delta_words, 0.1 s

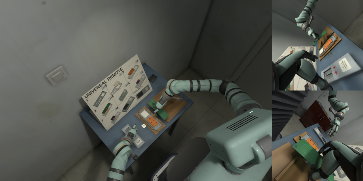R 110 1065 478, -12 99 6, -73 -4 -68, 26, tips 13 14 90, 13 66 92, 5 37 55. L -58 1045 312, -13 95 28, -47 19 -86, 81, tips 13 10 103, 18 -89 104, 3 -89 105. Base. Camera 1126, -3 86 50, 100 3 0

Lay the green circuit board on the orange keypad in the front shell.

R left 27 near 28 tipnear 3 tipright 2 close 15t500503499i500495499m500500500 L right 0t500500500 B500500500
